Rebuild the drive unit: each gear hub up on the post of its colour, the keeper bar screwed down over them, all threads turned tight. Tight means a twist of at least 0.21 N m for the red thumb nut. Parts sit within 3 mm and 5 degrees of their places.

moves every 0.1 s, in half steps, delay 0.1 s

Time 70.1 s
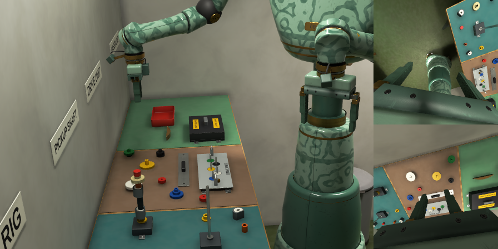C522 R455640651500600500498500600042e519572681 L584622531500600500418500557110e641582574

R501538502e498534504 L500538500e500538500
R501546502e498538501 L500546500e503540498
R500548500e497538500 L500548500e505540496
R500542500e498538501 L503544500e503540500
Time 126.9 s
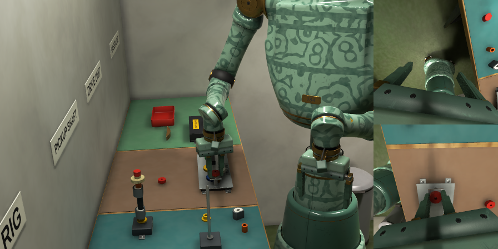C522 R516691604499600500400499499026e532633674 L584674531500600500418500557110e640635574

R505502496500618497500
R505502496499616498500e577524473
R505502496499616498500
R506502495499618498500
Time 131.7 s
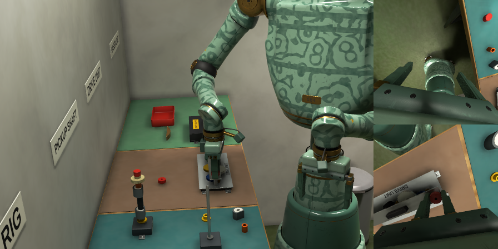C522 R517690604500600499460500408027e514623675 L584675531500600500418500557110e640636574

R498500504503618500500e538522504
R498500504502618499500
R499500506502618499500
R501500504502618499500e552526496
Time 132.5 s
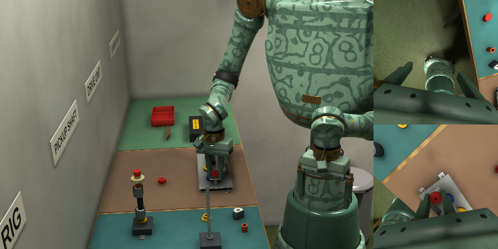C522 R516690604499600500419500559027e535634674 L584674531500600500418500557110e640635574

R504500502500618497500
R506500501500618497500
R506500501499618498500
R506498498499618498500
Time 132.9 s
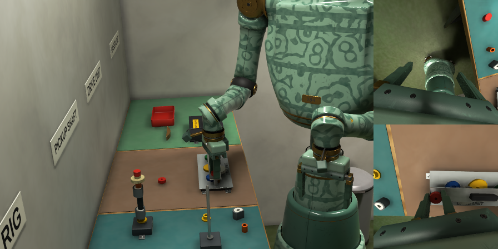C522 R516691604499600500496500600027e552638667 L584674531500600500418500557110e640635574

R506498498499610498500
R506498498499568498500
R505498496499524498500
hold
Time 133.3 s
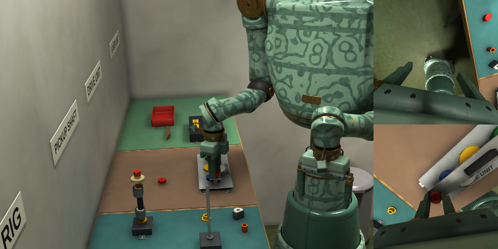C522 R516691605499600501547500588027e562639660 L584674531500600500418500557110e640636574

hold
R505498496499448498510e466500525
R504498499499398498500
R501500502500382500500
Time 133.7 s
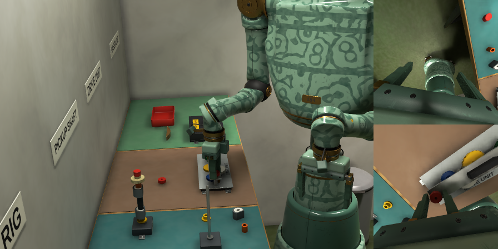C522 R516690604499600500513500599037e555638665 L584674531500600500418500557110e640636574

R501500502499380498500
R501500502499380498500e417482539
R500498500500382500500
R498498501500382500500
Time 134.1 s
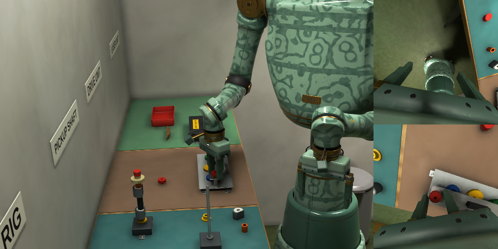C522 R516690604499600500430499572037e538635673 L584674531500600500418500557110e640636574

R498500501499382498500
R500500500499382498500
R501500502500382500500
R500498503500382500500
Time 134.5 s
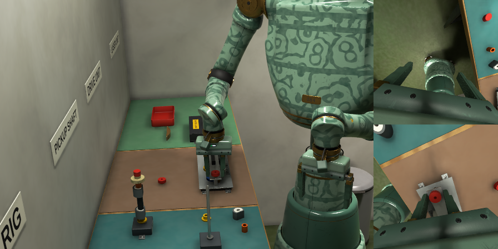C522 R516691604500600500401500490037e524629676 L584674531500600500418500557110e640636574

R498498501499382498500
R500498500499382498500e462478499
R500500500500382500500
R500500500498382501500
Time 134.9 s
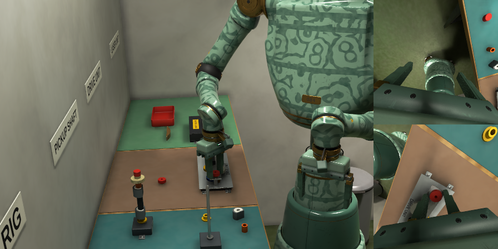C522 R516691605500600500446500416037e515624675 L584674531500600500418500557110e640636574

R500498500499382498500
R500498500500382500500
R498498501498382501500e476482495
R500498500499382498500
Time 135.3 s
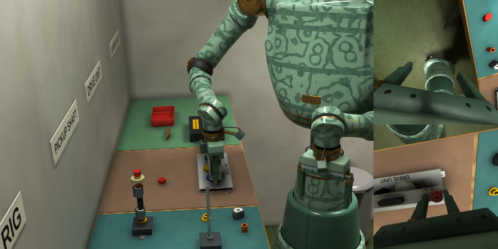C522 R516690605500600500532500405037e508619674 L584674531500600500418500557110e640636574

R500500500500382500500
R498500501500382500500
R500498500500382500500
R500498500500382500500e486486495
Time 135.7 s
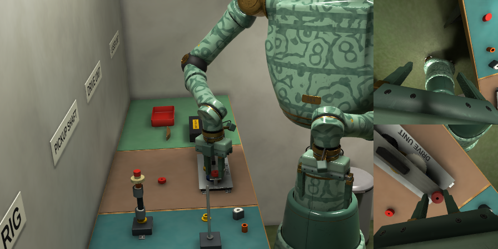C522 R516690605500600500594500466037e503615672 L584674531500600500418500557110e640636574

R500500500499398498492
R500500500499482498500
R500500500500570500469
R498500501501612502500
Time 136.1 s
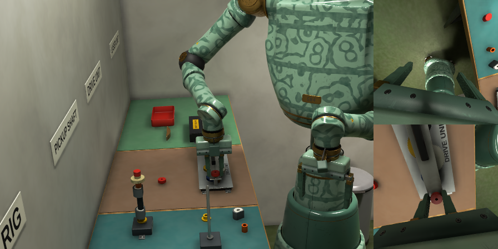C522 R517691605501600500598499483027e503615672 L584674531500600500418500557110e640635574

R494500499501620502500e522520509
R494500499501622502500
R493500500501622502500
R491500502501622502500
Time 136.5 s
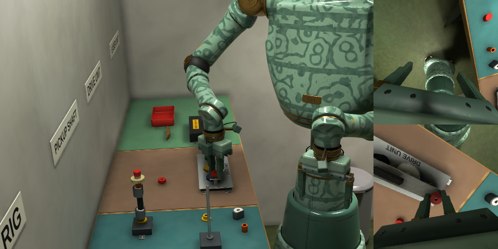C522 R518691604501600500549499413027e507618674 L584674531500600500418500557110e640635574

R491500502501622502500e527520510
R491500504501622502500e532522509
R491500504501622502500e533522508
R492500506504622502500e534522505
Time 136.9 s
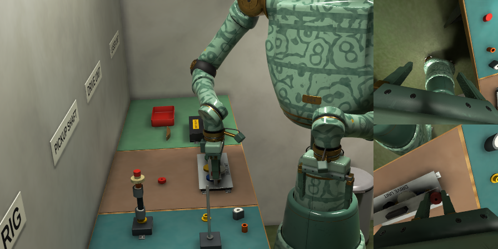C522 R517691603501600499462499408026e514623675 L584674531500600500418500557110e640635574

R493500508504620502500e535522504
R493500508503620500500e540522503
R494500509504622499500e544524502
R497500510504622499500e549524499
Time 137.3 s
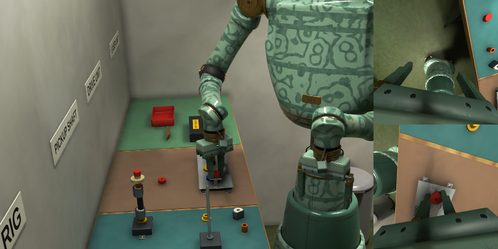C522 R517691603500600499404500472026e522628676 L584675531500600500418500557110e640635574

R497500510504620499500e552524496
R500500510503620498500e557526493
R502500509503622498500e563526488
R502500509503622498500e568524484
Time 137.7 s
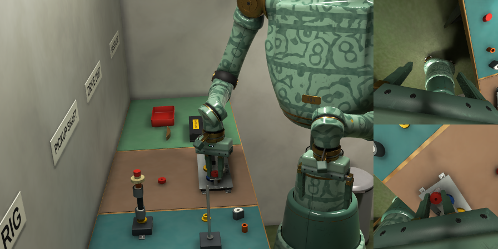C522 R516691603499600499418500558026e534634674 L584675531500600500418500557110e640635574

R503500508500622497500
R505500506500622497500
R505500504500620497500
R507498502500620497500
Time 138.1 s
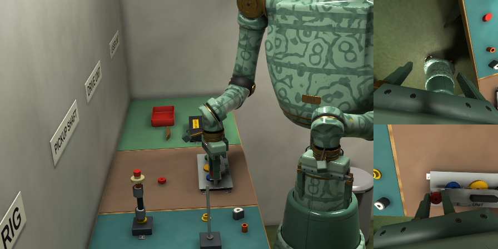C522 R516691604499600500505500600026e550638668 L584674531500600500418500557110e640635574

R506498501499614496500
R507500500499572496500
R506498498499528498500
hold
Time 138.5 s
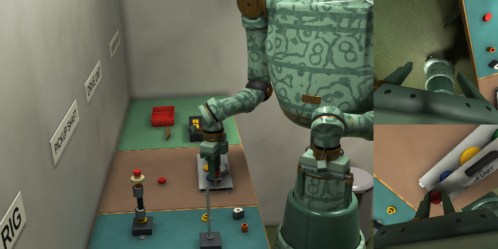C522 R516691605499600500546500589026e560639661 L584674531500600500418500557110e640635574

hold
R504498499499452498511e466498525
R503498500499402498500
R502500503500384500500
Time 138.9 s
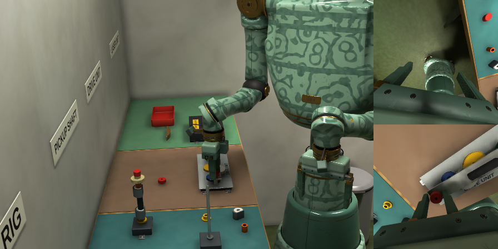C522 R516691604500600500501500600037e554638666 L584674531500600500418500557110e640635574

R501500504500382500500
R500500503500382500500
R500500503500382500500
R500500503500384500500
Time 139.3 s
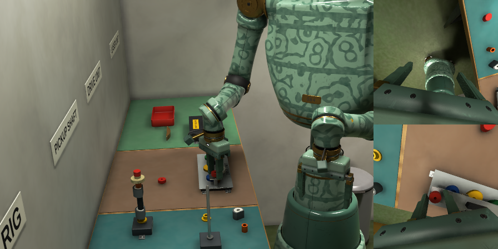C522 R516691604499600500430499571037e538635673 L584674531500600500418500557110e640635574

R500500503500384500500
R498500501499382498500
R498498501499382498500
R498498501500382500500
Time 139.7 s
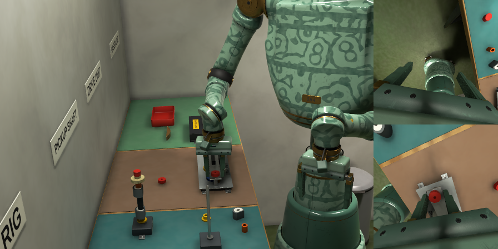C522 R516691605500600500402500479037e524629676 L584674531500600500418500557110e640635574

R500498500500382500500
R500500500500382500500
R498500501500382500500
R500498503500382500500e469480498
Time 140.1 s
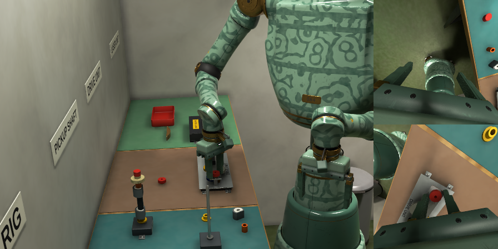C522 R516691605500600500446500416037e514623675 L584674531500600500418500557110e640635574

R501498502499382498500
R500498500499382498500
R497500500498382501500
R500500500500382500500
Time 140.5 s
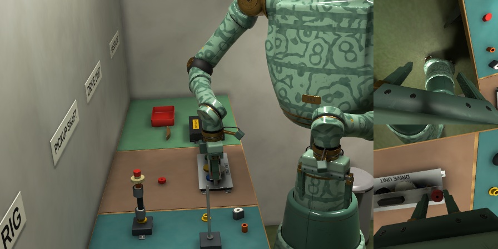C522 R516691605500600500532500405037e507619674 L584674531500600500418500557110e640635574

R501498502500382500500e481486494
R500498500499382498500
R500500500499382498500
R498500501500382500500
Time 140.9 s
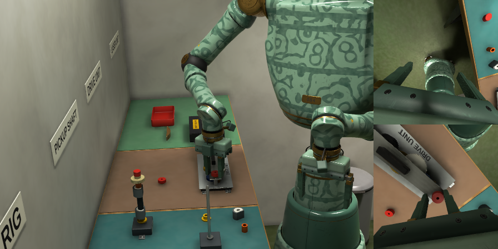C522 R516691605500600500594500466037e503615673 L584674531500600500418500557110e640636574

R500498500500398500492
R500498500500482500500
R496498501498570501470e514510509
R497500500498612501500
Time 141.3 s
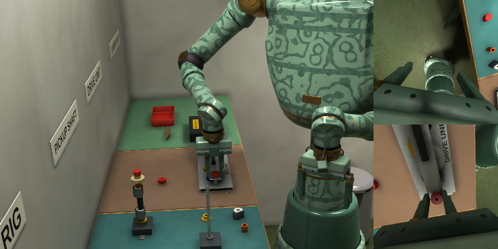C522 R517691605501600500599499483027e502614672 L584674531500600500418500557110e640636574

R493500500501622502500
R491500502501622502500
R490500500501622502500e523518510
R488500501501622502500e527520510
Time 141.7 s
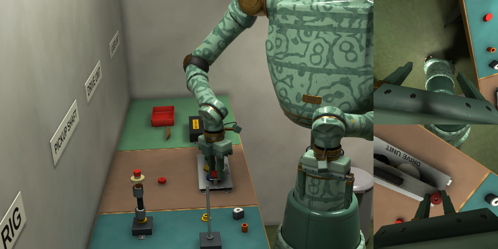C522 R518691604501600500549499413027e507618674 L584674531500600500418500557110e640635574

R488500504501622502500e526520508
R488500504502622503500e526518508
R488500507502622503500e528518507
R489500508504622502500e532520506
